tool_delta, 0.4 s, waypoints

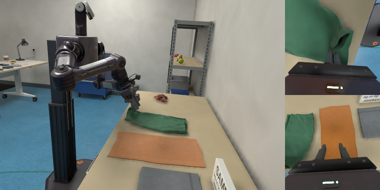R -6 387 1039, 53 85 -6, -11 0 -99, 42. L -30 553 1390, 20 98 -2, -97 20 13, 3. Base. Camera 1417, 2 29 96, 100 -6 0

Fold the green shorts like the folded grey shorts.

R488419526515514488500 L500500500500500500497 B500500500
